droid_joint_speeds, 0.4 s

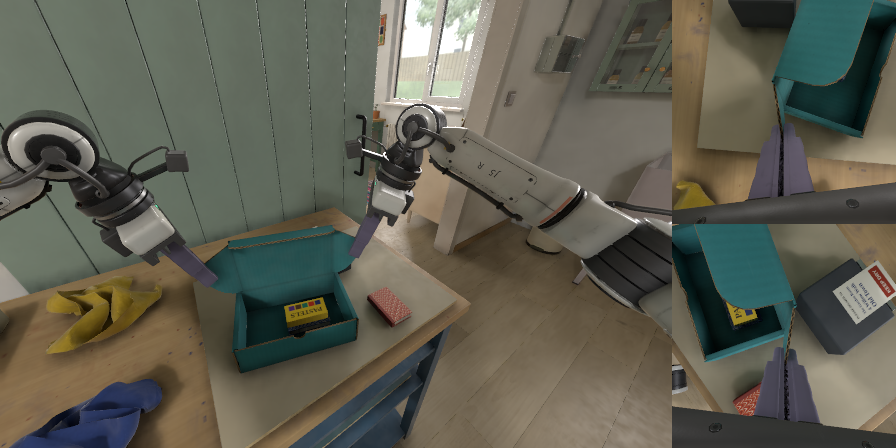R joints 88 25 -66 77 -90 94 -25, 562 -70 151, 11 32 -94, 97 -24 3, 2. L joints 85 53 -62 106 -90 94 4, 494 207 152, 25 -24 -94, -75 -66 -3, 2. Torso joints 258. Base. Camera 160 -5 451, 86 -5 -51, -6 -100 0

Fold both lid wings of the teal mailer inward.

[-0.04, 0.15, -0.04, 0.55, -0.23, -0.13, 1.03, 1.00, 0.03, -0.02, -0.06, 0.38, -0.29, 0.02, 1.04, 1.00, 0.000, 0.000, 0.000, 0.000]
